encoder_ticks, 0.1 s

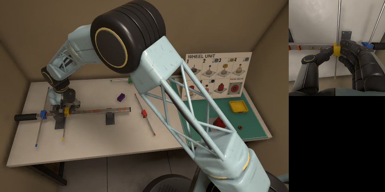R joints 10 52 6 87 1 36 -45, 840 -54 116, 11 8 -99, 78 61 13, 19, tips 0 -22 176, 30 17 177, 0 20 179, -30 17 178. Torso joints 633. Base. Camera 314 187 929, 23 -53 -81, -87 -49 8
2161,2635,2118,3040,2058,2455,1538,19,0,-22,176,30,17,177,0,20,179,-30,17,178,633,0,0,2048

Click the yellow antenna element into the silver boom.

2163,2641,2119,3041,2058,2448,1537,17,0,-22,176,30,17,177,0,20,179,-30,17,177,633,0,0,2048
